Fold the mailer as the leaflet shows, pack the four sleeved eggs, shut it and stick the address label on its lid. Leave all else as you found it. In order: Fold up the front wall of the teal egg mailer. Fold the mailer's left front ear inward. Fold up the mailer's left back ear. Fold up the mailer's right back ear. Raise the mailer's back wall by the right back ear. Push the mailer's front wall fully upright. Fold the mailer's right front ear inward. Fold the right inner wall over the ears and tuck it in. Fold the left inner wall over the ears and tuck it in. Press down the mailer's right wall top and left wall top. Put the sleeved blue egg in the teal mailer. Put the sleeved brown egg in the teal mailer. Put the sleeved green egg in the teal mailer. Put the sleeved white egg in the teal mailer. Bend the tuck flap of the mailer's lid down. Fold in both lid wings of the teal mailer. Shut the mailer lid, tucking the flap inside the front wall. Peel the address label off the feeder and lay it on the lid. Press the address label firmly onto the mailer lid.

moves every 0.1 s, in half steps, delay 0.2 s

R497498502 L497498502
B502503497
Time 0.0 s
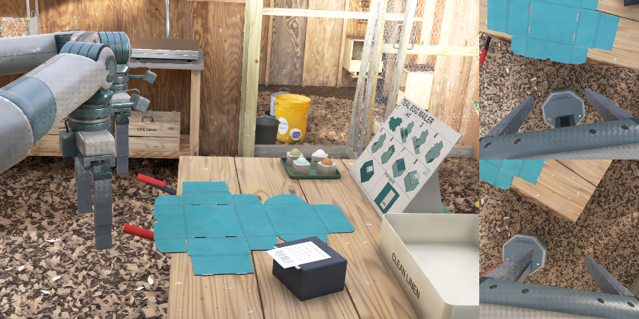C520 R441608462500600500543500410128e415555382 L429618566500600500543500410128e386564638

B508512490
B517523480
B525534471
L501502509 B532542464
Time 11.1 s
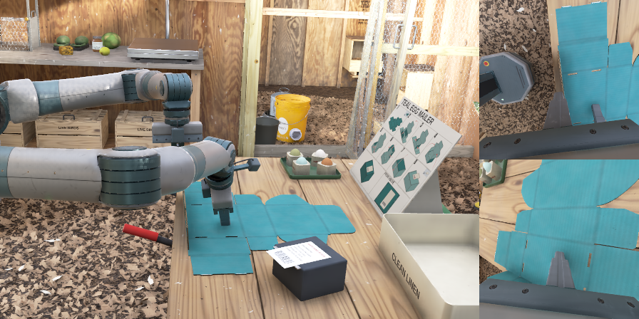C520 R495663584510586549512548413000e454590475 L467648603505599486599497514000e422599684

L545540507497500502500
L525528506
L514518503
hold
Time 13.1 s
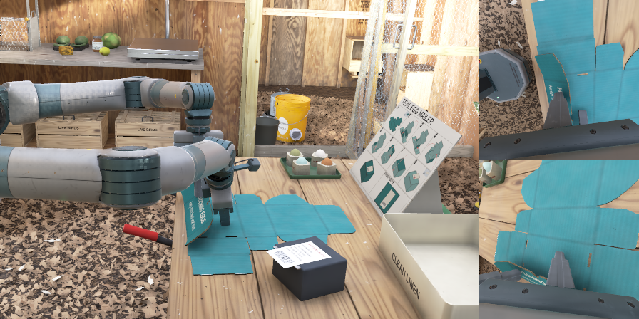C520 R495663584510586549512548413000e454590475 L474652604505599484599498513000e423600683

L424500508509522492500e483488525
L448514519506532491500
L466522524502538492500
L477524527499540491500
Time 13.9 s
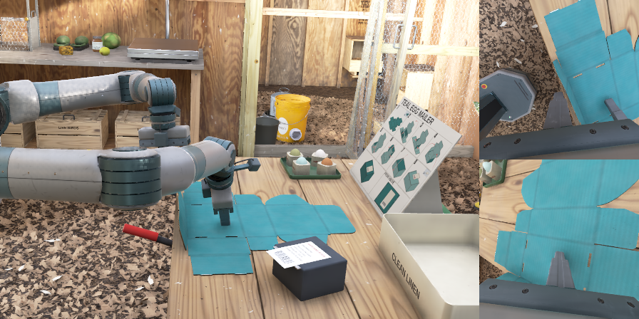C520 R495663584510587549512548413000e454590475 L456653608512599488597486481000e415601694

L484524527498540489500
L483522525499538491500
L485520526499536491500
L502510537502536492500
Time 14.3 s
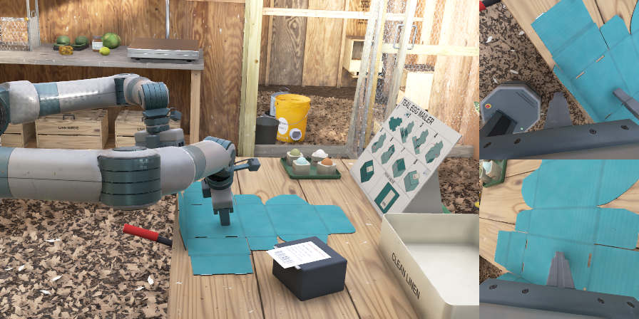C520 R495663584510587549512548413000e454590475 L453657613515597484588479458000e409606701

L517502549505538492500
L538494552506540494500
L553492547506542494500
L566492529504544495500
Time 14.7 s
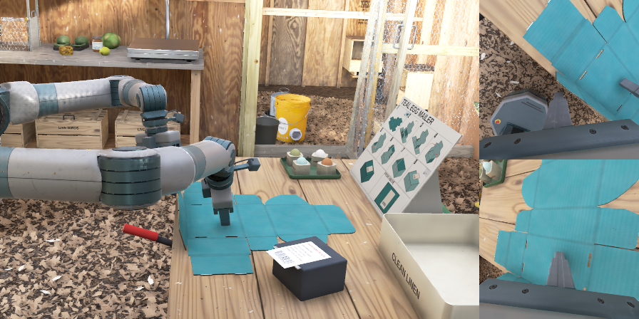C520 R495663584510587549512548413000e454590475 L454659619516597481576476439000e403607706

L573496511502546496500
L574498489502546496500e541494460
L571500474501546497500
L560502460501546497500
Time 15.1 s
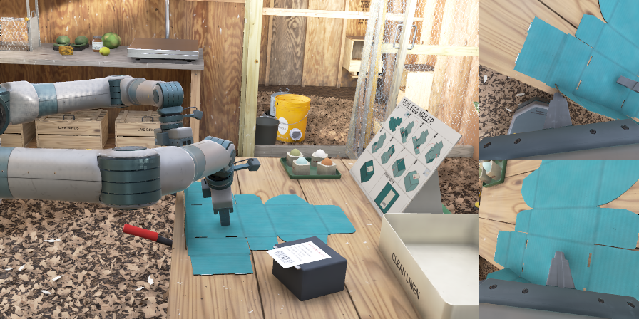C520 R495663584510587549512548413000e454590475 L465658624513597479557476421000e406607703

L548504456502544499500
L533504451503544501500
L521502447505542504500
L507502436505538508500
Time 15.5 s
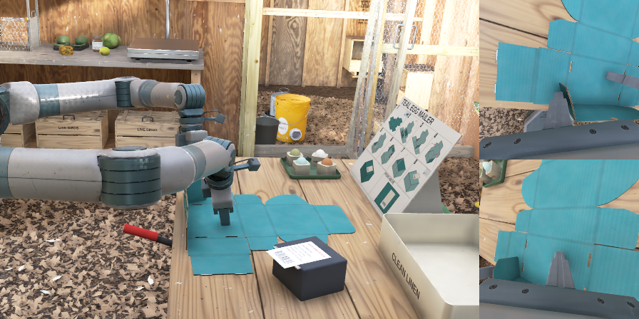C520 R495663584510587549512548413000e454590475 L475658618507597477534476409000e415606694

L494502430506530510500
L480506435508518509500
L469506446
L474506467
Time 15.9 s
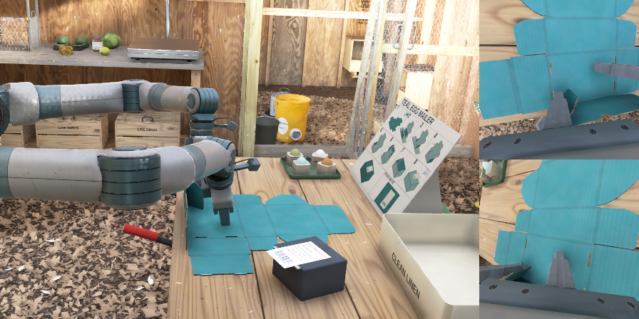C520 R495663584510587549512548413000e454590475 L476659607497598480514480403000e423605683

hold
L495502496500500500500
hold
hold
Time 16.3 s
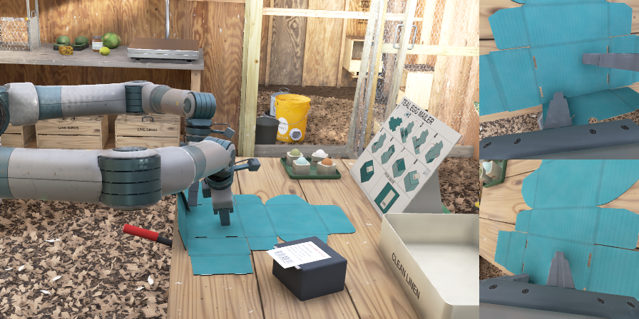C520 R495663584510587549512548413000e454590475 L472660602496598482513483402000e424606680

hold
hold
L501500502
hold
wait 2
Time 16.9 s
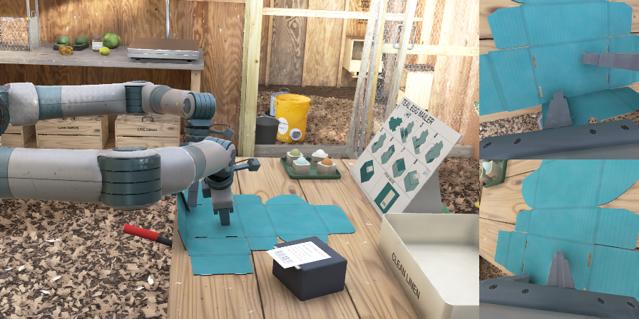C520 R495663584510586549512548413000e454590475 L472660602496598482513483402000e424606680

L516498521499500498500
L537496540498500497500
L569498553507500493500
L592502556515498490500
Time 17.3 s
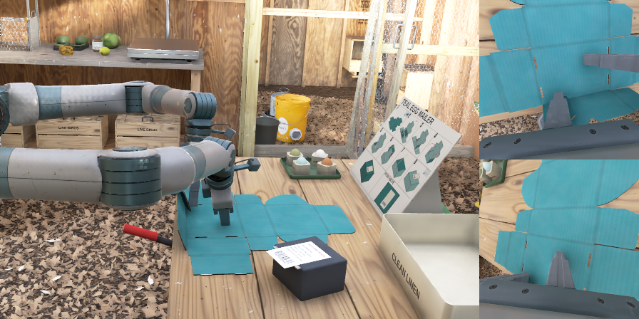C520 R495663584510586549512548413000e454590475 L475659604496598482512482402000e423606681

L597502567521498492500
L591502584521498496500
L580498601519500497500
L573496608518500498500
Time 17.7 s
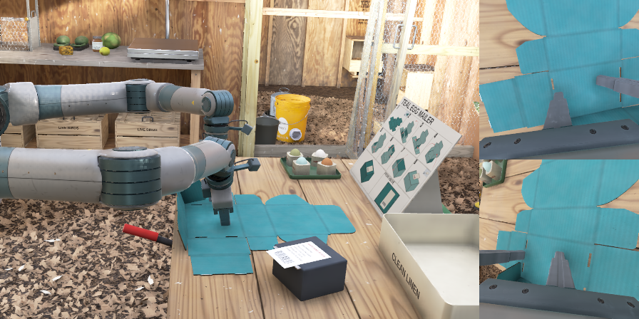C520 R495663584510586549512548413000e454590475 L490660615500600491513491401000e426603677

L567496609516500499500
L561500601514500500500
L546510577512500500500
L532522551509500499500
